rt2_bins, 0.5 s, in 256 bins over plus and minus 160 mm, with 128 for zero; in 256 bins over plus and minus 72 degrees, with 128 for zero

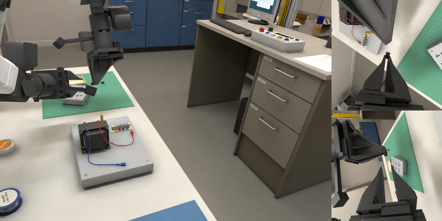R 331 116 133, 57 73 -38, -9 -40 -91, 21. L 380 134 127, 1 -44 -90, -10 90 -43, 7. Camera 223 -579 450, 43 75 -50, 88 -46 8

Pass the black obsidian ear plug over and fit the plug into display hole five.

0 149 134 122 128 131 130 183 128 128 128 128 128 128 248
